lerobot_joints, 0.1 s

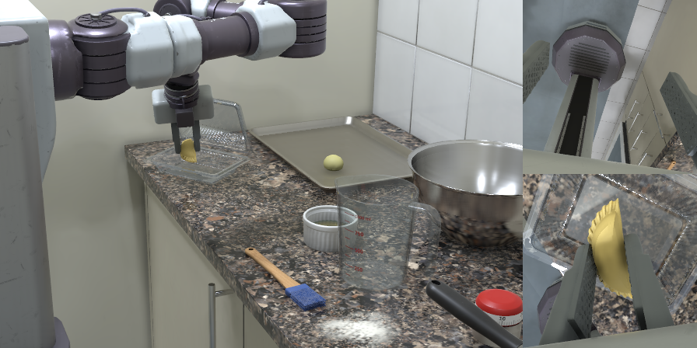R joints 98 82 -97 130 -84 -19 151, 402 -449 52, 32 -17 -93, -27 -96 8, 26. L joints 131 -6 -115 72 -77 48 164, 514 -33 263, 0 0 -100, 0 -100 0, 104. Torso joints 741. Camera -1134 51 622, 86 -37 -36, -39 -92 1
{"right_j1.pos": 97.8, "right_j2.pos": 82.4, "right_j3.pos": -97.1, "right_j4.pos": 129.5, "right_j5.pos": -83.9, "right_j6.pos": -19.4, "right_j7.pos": 150.9, "right_grip.pos": 25, "left_j1.pos": 131.0, "left_j2.pos": -5.9, "left_j3.pos": -114.7, "left_j4.pos": 71.9, "left_j5.pos": -76.9, "left_j6.pos": 47.5, "left_j7.pos": 164.1, "left_grip.pos": 100, "t1.pos": 741.2}

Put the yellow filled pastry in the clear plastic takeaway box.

{"right_j1.pos": 97.1, "right_j2.pos": 82.4, "right_j3.pos": -97.4, "right_j4.pos": 129.0, "right_j5.pos": -83.2, "right_j6.pos": -20.0, "right_j7.pos": 150.2, "right_grip.pos": 25, "left_j1.pos": 131.0, "left_j2.pos": -5.9, "left_j3.pos": -114.7, "left_j4.pos": 71.8, "left_j5.pos": -76.9, "left_j6.pos": 47.5, "left_j7.pos": 164.0, "left_grip.pos": 100, "t1.pos": 741.1}
